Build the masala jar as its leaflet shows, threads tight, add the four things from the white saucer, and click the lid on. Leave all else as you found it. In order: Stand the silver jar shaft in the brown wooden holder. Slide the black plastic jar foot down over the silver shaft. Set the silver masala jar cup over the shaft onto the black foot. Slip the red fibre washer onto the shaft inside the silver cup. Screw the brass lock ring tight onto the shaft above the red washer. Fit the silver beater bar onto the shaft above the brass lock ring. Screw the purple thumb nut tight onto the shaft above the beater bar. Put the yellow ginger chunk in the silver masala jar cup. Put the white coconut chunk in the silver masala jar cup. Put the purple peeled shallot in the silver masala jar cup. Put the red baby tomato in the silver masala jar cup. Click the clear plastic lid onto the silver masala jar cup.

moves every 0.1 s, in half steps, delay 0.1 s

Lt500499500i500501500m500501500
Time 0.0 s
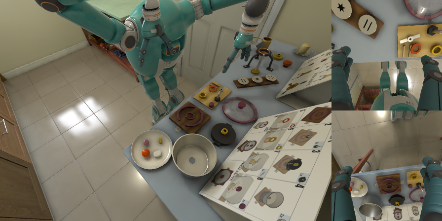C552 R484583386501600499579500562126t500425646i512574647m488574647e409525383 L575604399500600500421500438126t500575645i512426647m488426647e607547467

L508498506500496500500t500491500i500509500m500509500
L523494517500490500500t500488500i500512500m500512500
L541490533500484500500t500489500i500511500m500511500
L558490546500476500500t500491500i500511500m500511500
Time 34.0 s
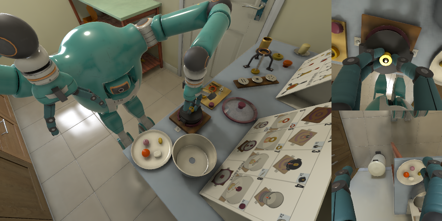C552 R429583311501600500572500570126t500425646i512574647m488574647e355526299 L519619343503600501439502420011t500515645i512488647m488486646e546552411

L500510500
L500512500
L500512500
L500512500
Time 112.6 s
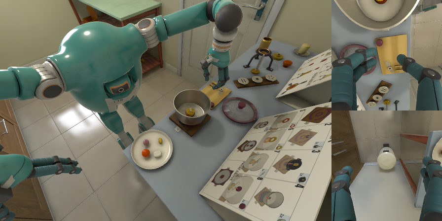C552 R423589262500600500572500570126t500425646i512574647m488574647e354536290 L540601364500600500445500584037t500528646i512474647m488473647e550560439

L575546569502462498500
L570552568502462498500
L564554560500464500500
L554552552500468500500
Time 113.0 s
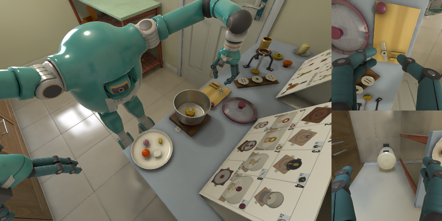C552 R423589262500600500572500570126t500425646i512574647m488574647e354536290 L556610380500600500423500564037t500528646i512474647m488473647e546561455

L533542533500478500500
L514528513500490498500
L504514504500496498500
hold
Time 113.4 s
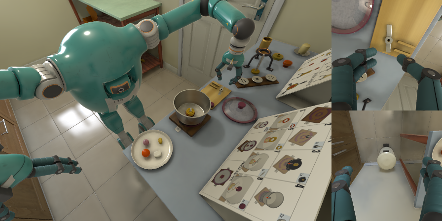C552 R423588262500600500572500570126t500425646i512574647m488574647e354536290 L565620389499600500412500548037t500528646i512474647m488473647e544562461

hold
hold
L498500496500498500500t500494500i500505500m500505500
L496502492500494500500
L494502490500490500500t500494500i500505500m500505500
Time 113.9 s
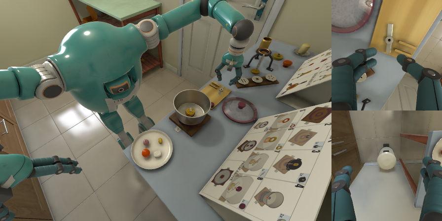C552 R423589262500600500572500570126t500425646i512574647m488574647e354536290 L566621389500600500411500546036t500527646i512474647m488474647e544562461

L494502490500490500500t500498499i500501500m500501500
L494502490500490500500t500491497i500506498m500506498
L494504490500488500500t500498500i500501500m500501500
L494504492500488500500t500493498i500505499m500505499
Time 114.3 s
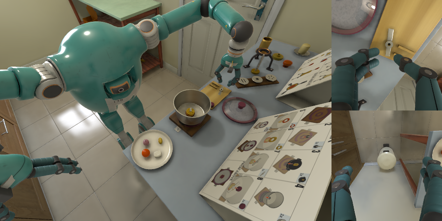C552 R423589262500600500572500570126t500425646i512574647m488574647e354536290 L564621387500600500408500540025t500521645i512479646m488478646e545563459

L494502492500490500500t500503501i500500501m500500501e502496492
L494504490500490500500e502496494
L494504490500490500500
L494506492500490500500
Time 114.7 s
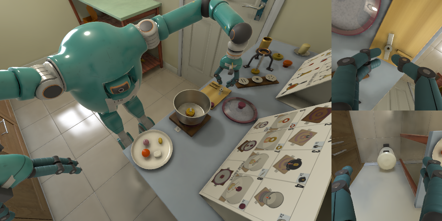C552 R423589262500600500572500570126t500425646i512574647m488574647e354537290 L563622385500600500405500532020t500518645i512481646m488481646e545562458

L494508492500492500500
L496508494500492500500
L498510496
L498512498500498500500
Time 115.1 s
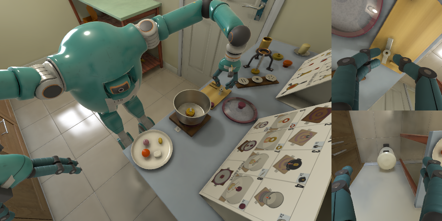C552 R423589262500600500572500570126t500425646i512574647m488574647e354536290 L562623384500600500403500525022t500520645i512481647m488480647e546563457

L498512498500498500500
L500510498
L500512500
L500512500
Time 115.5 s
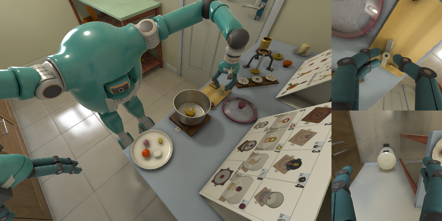C552 R423589262500600500572500570126t500425646i512574647m488574647e354536290 L561626383500600500403500524022t500520645i512481647m488480647e546564456

L500512500
L500512500
L500512500
L500512500
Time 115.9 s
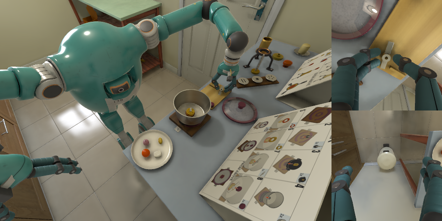C552 R423589262500600500572500570126t500425646i512574647m488574647e354536290 L561628383500600500403500524022t500520645i512481647m488480647e547565456

L500512500
L500510500
L500510500
L500500500
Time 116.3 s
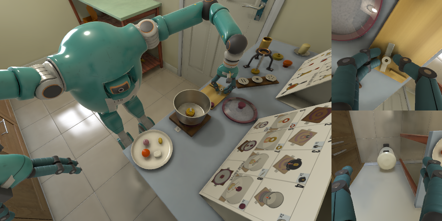C552 R423589262500600500572500570126t500425646i512574647m488574647e354536290 L562631383500600500403500524022t500520645i512481647m488480647e547565456

hold
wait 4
Lt500497500i500503500m500503500
L500502500t500496500i500505500m500505500
Lt500496500i500505500
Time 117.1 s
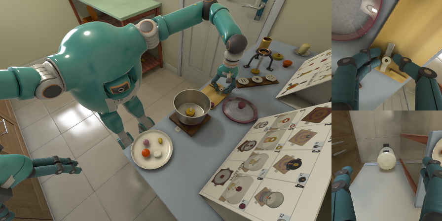C552 R423589262500600500572500570126t500425646i512574647m488574647e354536290 L562631383500600500403500524022t500520645i512481647m488481647e547565456

Lt500496500i500505500m500505500
Lt500496500i500505500m500505500
L500502500500498500500t500496500i500505500m500505500
Lt500501500i500505500m500501500
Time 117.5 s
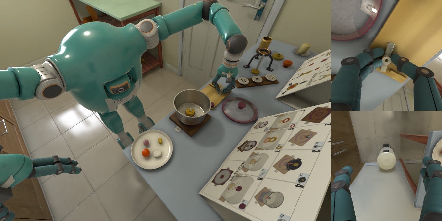C552 R423589262500600500572500570126t500425646i512574647m488574647e354536290 L562631383500600500403500524012t500516645i512487647m488485647e547565456

Li500505500
Li500505500m500500499
Lt500498499i500501499m500502499
Lt500495499i500501499m500504499
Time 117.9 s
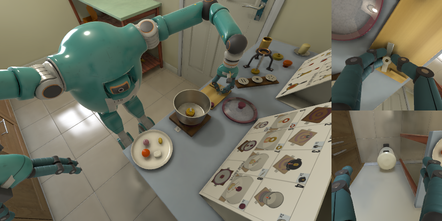C552 R423589262500600500572500570126t500425646i512574647m488574647e354536290 L562631383501600500403501523010t500516645i512492647m488486647e547565456

Li500500499
L500500500t500496499
L500494500i500501499
L498482500
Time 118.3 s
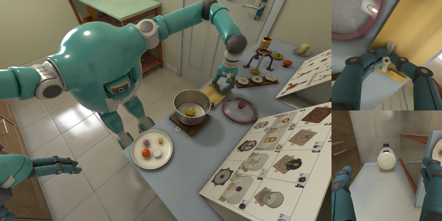C552 R423589262500600500572500570126t500425646i512574647m488574647e354536290 L561631383500600500403500523008t500515645i512493646m488486647e547565456

L494454492498504500500
L483428483498508498500
L467412463500512498500
L448412444500516500500
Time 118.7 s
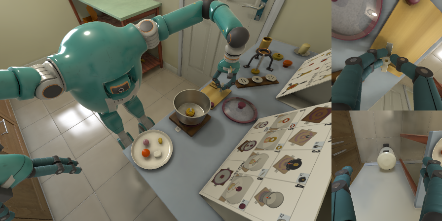C552 R423589262500600500572500570126t500425646i512574647m488574647e354536290 L561624382501600499403501525008t500514645i512494645m488486647e547563456

L437418430500518500500
L431428424498518500500e513484417
L427440419498516500500e509482410
L423452415498516498500e504484402
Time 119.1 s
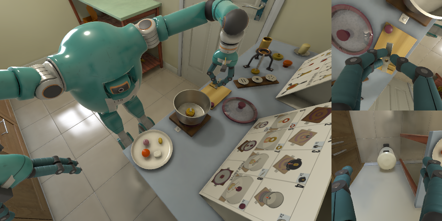C552 R423589262500600500572500570126t500425646i512574647m488574647e354536290 L547604367501600498407502538008t500514645i512494645m488486647e550561442

L419468411498516498500e498488394
L419488411498516500500
L433526426500516500500
L452552446498514500500
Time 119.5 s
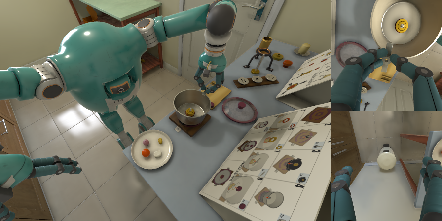C552 R423589262500600500572500570126t500425646i512574647m488574647e354537290 L531597349502600497413503549008t500514645i512494645m488486647e550558419

L475554473498510500500
L492538492
L498518500
hold
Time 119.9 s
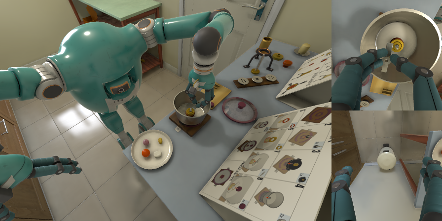C552 R423589262500600500572500570126t500425646i512574647m488574647e354537290 L524606341502600497417504555008t500514645i512494645m488486647e549563411

hold
hold
L496500500
L492500500
L488500500498500500500
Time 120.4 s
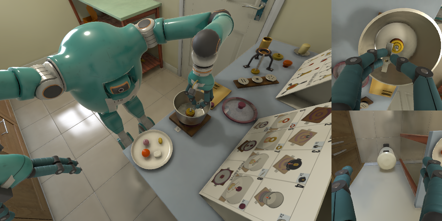C552 R423589262500600500572500570126t500425646i512574647m488574647e354537290 L523607341502600496417504555008t500514645i512494645m488486647e549563412

L488500500
L488502502
L488502502
L488502500
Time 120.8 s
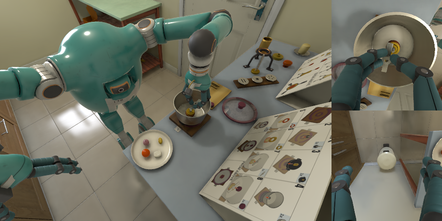C552 R423589262500600500572500570126t500425646i512574647m488574647e354537290 L521608342502600495417504555008t500514645i512494645m488486647e549563411

L490502500
L492504500498500500500
L492508502
L492510502
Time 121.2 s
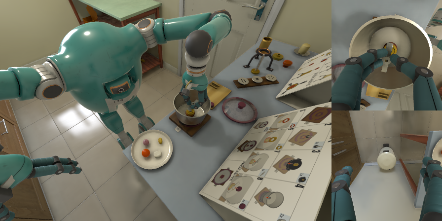C552 R423589262500600500572500570126t500425646i512574647m488574647e354537290 L519608342502600495417505555008t500514645i512494645m488486647e549563411

L494510500
L496510500
L498512500
L500512500
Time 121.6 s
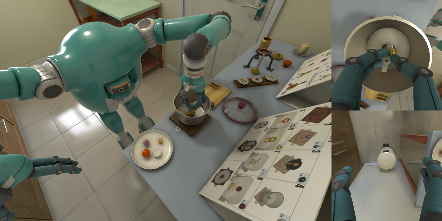C552 R423589262500600500572500570126t500425646i512574647m488574647e354537290 L518610342502600495416505555008t500514645i512494645m488486647e550564411

L500512500
L500510500
L500510500
L500512500
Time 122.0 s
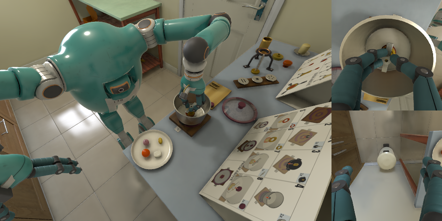C552 R423589262500600500572500570126t500425646i512574647m488574647e354537290 L517613342502600495416505555008t500514645i512494645m488486647e550566411

L500512500
L500512500
L500512500
L500512500e500498502
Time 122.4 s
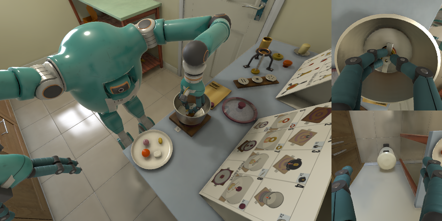C552 R423589262500600500572500570126t500425646i512574647m488574647e354537290 L517615342502600495416505555008t500514645i512494645m488486647e550567411

L500512498
L502510498
L500510500
L500506500
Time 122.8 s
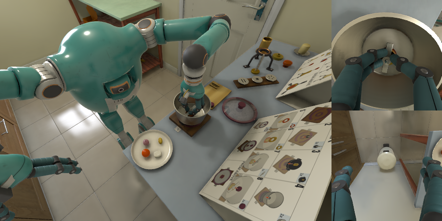C552 R423589262500600500572500570126t500425646i512574647m488574647e354536290 L518618342502600495416505555007t500515645i512494645m488486647e550567411

L500500500
hold
hold
hold
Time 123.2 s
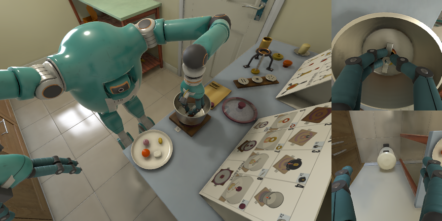C552 R423589262500600500572500570126t500425646i512574647m488574647e354536290 L517618342502600495416505555007t500514645i512494645m488486647e550567411

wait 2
Lt500499500m500503499
Lt500499500m500501500
Lt500501500i500498500m500499500
Lt500503500i500497500m500497500
Lt500504500i500495500m500496500
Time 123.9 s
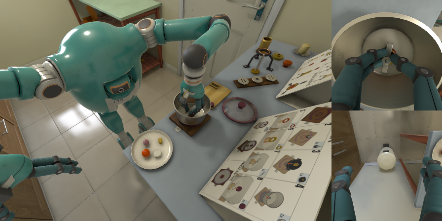C552 R423589262500600500572500570126t500425646i512574647m488574647e354536290 L517618342502600495416505555008t500515645i512493645m488486647e550567411

Lt500508500i500489501m500493500
Lt500505500i500489501
L500498500i500490501
L500492500t500501500
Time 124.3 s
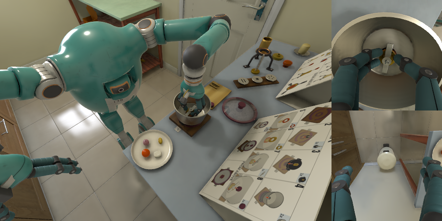C552 R423589262500600500572500570126t500425646i512574647m488574647e354536290 L518618342502600495416505555022t500522645i512485646m488480647e550567411

L500482500
L500468500
L502454500500496500500
L506442504500482500500
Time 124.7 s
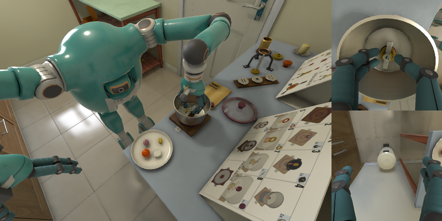C552 R423589262500600500572500570126t500425646i512574647m488574647e354536290 L517613342502600494416505555027t500522645i512479646m488478647e550566411

L512436508502466500500
L523442515502448502500
L535452523502436502500
L543460526502430502500
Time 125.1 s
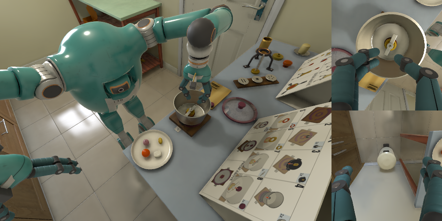C552 R423589262500600500572500570126t500425646i512574647m488574647e354536290 L521600344503600496404504528027t500523645i512479646m488478647e549560412

L547464528502430502500e499474538
L549474530500430502500
L551484532500430500500
L553502534502428502500
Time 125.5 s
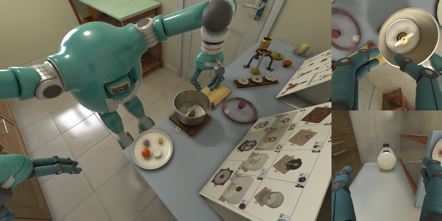C552 R423589262500600500572500570126t500425646i512574647m488574647e354537290 L531594351503600498403503476027t500523645i512479646m488478647e549555420

L551516532502428502500
L543534526500430502500
L535548521500430500500
L527558517500430500500
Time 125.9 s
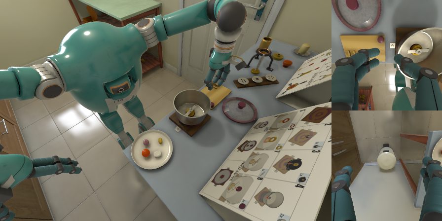C552 R423589262500600500572500570126t500425646i512574647m488574647e354537290 L541598357502600500429502430027t500523645i512479646m488478647e550556428

L518560511500430502500e503512522
L512564508498428502500e503514520
L508564504498430502500e502514512
L504562504500434502500
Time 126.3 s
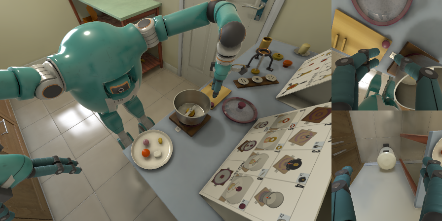C552 R423589262500600500572500570126t500425646i512574647m488574647e354536290 L545612359501600501474501403027t500523645i512479646m488478647e550559433

L504552502498442500500
L502540502498460500500
L500526500500478500500
L500512500
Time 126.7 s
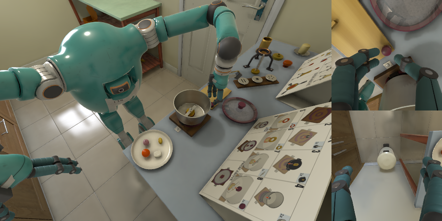C552 R423588262500600500572500570126t500425646i512574647m488574647e354537290 L546622360500600500510500401027t500523645i512479646m488478647e551563434

L500504500500498500500
hold
hold
L500504500500494500500t500503500i500496500m500497499
L500508498500486500500
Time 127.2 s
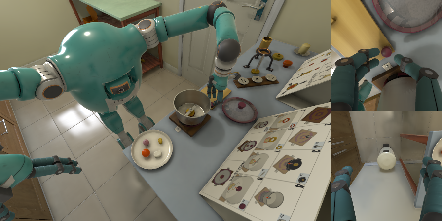C552 R423589262500600500572500570126t500425646i512574647m488574647e354537290 L546623360500600500512500401027t500523645i512479646m488478647e551563434

L500516498500482500500t500503500
L500520498500480500500
L500524500500484500500
L500524500500488500500
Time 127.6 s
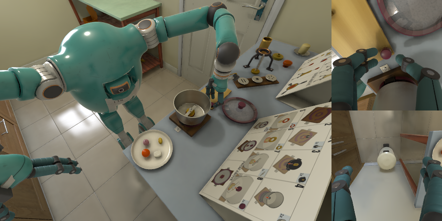C552 R423589262500600500572500570126t500425646i512574647m488574647e354537290 L546626360500600500524500403033t500526645i512475646m488475646e551564434

L500520500
L500514500
L500508500
hold
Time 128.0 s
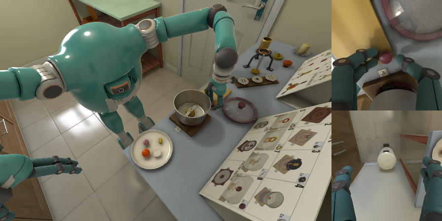C552 R423589262500600500572500570126t500425646i512574647m488574647e354537290 L546630360500600500530500404033t500526645i512475646m488475646e552566434

hold
Lt500496500i500504500m500503500
Lt500495500m500504500
Lt500495500i500504500
Lt500495500i500504500m500504500
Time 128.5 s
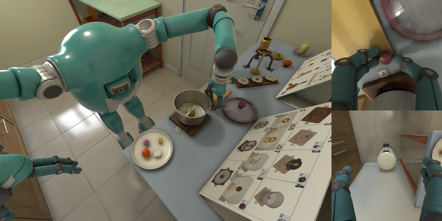C552 R423589262500600500572500570126t500425646i512574647m488574647e354537290 L546630360500600500529500404027t500522645i512478646m488478646e552566434

Lt500495500i500504500m500504500
Lt500495500i500504500m500504500
Lt500495500i500504500m500504500
Lt500501500i500504500m500499500
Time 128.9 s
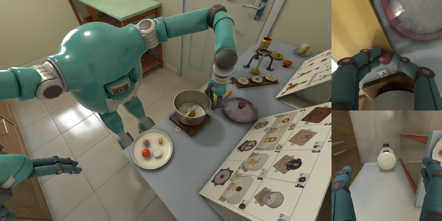C552 R423589262500600500572500570126t500425646i512574647m488574647e354537290 L546630360500600500529500404020t500518646i512482646m488481646e552566434

Lt500499500i500500501m500501500
Lt500495498i500502499m500504499
Lt500490496i500505498m500507498
Lm500506498
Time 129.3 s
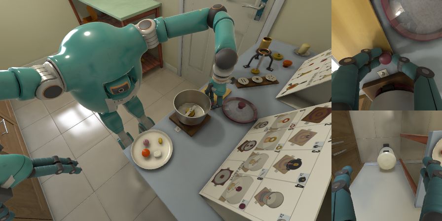C552 R423589262500600500572500570126t500425646i512574647m488574647e354537290 L546630360500600500529500404018t500517646i512483647m488481647e552566434

Lt500492497m500506498
hold
hold
L500492500
L500482500500496500500
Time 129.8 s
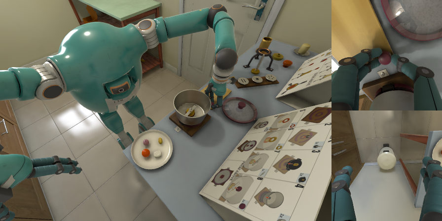C552 R423589262500600500572500570126t500425646i512574647m488574647e354537290 L546630360500600500529500404016t500516645i512483646m488482647e552566434

L500466500500484500500
L498452500500470500500
L498438498500454500500
L496430498500440500500
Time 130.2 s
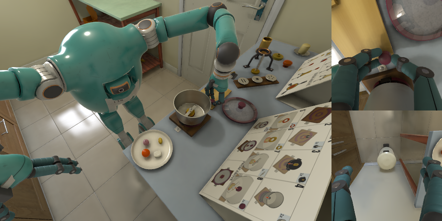C552 R423589262500600500572500570126t500425646i512574647m488574647e354537290 L546625360500600500537500407016t500516645i512483646m488482647e551564434

L494426496500434500500e492464494
L492428494500434502500i500506498m500507498
L488428492500434502500t500492498
L484430493500434500500
